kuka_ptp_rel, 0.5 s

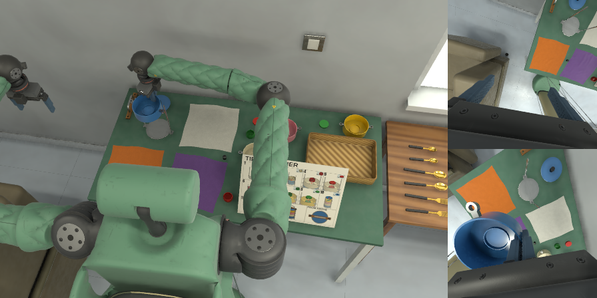R joints 84 5 -88 85 -97 91 7, 744 245 373, 0 0 -100, 96 -28 0, 3. L joints -50 87 64 119 94 -103 26, 547 613 524, 0 0 -100, 0 -100 0, 110. Torso joints 886. Base. Camera -231 -227 1672, 50 10 -86, 12 -99 -5

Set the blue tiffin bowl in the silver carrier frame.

R: PTP_REL {A1 0.01, A2 0.11, A3 0.02, A4 0.17, A5 0.00, A6 -0.01, A7 0.06}
R: GRIP(0.0)
L: PTP_REL {A1 0.04, A2 0.00, A3 0.04, A4 0.13, A5 0.02, A6 -0.06, A7 0.12}
SET_base({forward 41.0, left 31.2, turn_left 5.27})
